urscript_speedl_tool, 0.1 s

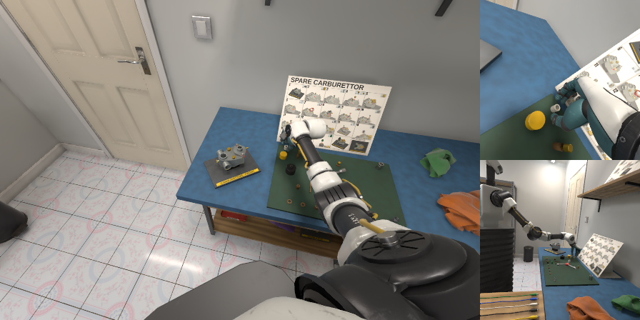R 217 659 650, -1 100 5, -27 -5 96, 29, tips 15 25 124, 23 69 125, 6 69 125, -10 40 66, -21 39 60. Base. Head -26 49. Camera 694, 0 76 65, 100 0 0

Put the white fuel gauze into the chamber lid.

speedl(in_tool([0.000, 0.000, 0.000, 0.00, 0.00, 0.00]), a=5)
rq_move(176)
set_thumb([0.000, 0.000, 0.000])
set_index([0.000, 0.000, 0.000])
set_middle([0.000, 0.000, 0.000])
set_ring([0.000, 0.000, 0.000])
set_little([0.000, 0.000, 0.000])
set_base([0.000, 0.000, 0.00])
set_head([0.00, 0.00])
